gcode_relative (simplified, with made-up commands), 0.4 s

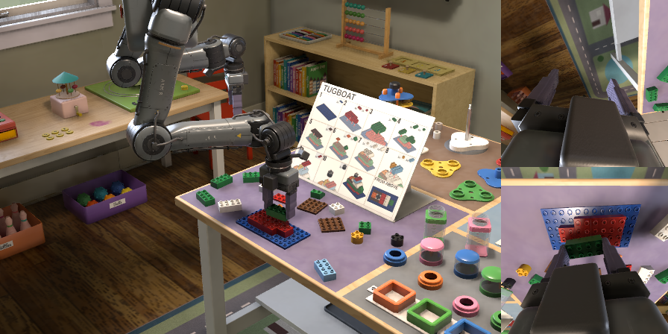R 260 -274 62, 0 0 -100, -65 76 0, 63. L 233 315 140, 0 0 -100, 0 -100 0, 94. Base. Camera -49 -1819 952, 14 89 -44, 99 -17 -3

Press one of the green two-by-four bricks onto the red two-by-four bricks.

T1 G91 G1 X-13.2 Y23.9 Z-7.3 A-0.3 B-0.2 C-6.9 S52.9
